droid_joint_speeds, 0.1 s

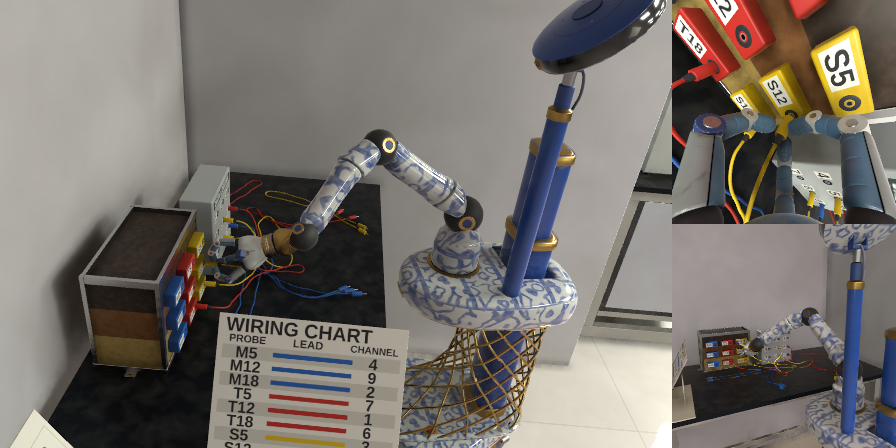R joints 7 48 41 90 57 -48 -5, 771 136 118, 90 -15 -42, 6 -89 46, 18, tips 0 -19 133, 12 7 130, -16 10 133. Torso joints 469. Base. Camera 710 1411 990, -17 -85 -50, -99 15 7

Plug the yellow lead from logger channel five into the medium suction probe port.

[-0.01, 0.05, -0.06, 0.17, -0.51, -0.21, 0.46, 0.85, 0.000, 0.000, 0.000, 0.017, 0.001, 0.008, 0.000, 0.000, 0.000, 0.000, 0.000, 0.000, 0.00]
